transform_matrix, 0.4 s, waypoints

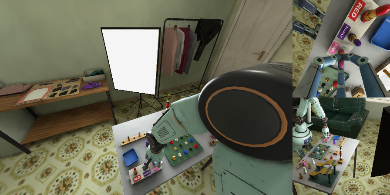R 291 96 70, 1 0 -100, 97 22 1, 6, tips 0 -10 145, 9 5 144, -11 6 145. Base. Camera 61 192 709, 79 -16 -59, -20 -98 0
matrix: -0.222 0.975 0.006 0.291 0.975 0.222 -0.001 0.096 -0.003 0.006 -1.000 0.070; gripper: 0.006; thumb: 0.000 -0.010 0.145; index: 0.009 0.005 0.144; middle: -0.011 0.006 0.145
base: 0.000 0.000 0.000

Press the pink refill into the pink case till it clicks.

matrix: -0.223 0.975 0.001 0.290 0.975 0.223 -0.002 0.096 -0.002 0.000 -1.000 0.079; gripper: 0.018; thumb: 0.000 0.012 0.131; index: -0.018 -0.010 0.124; middle: 0.017 -0.010 0.124
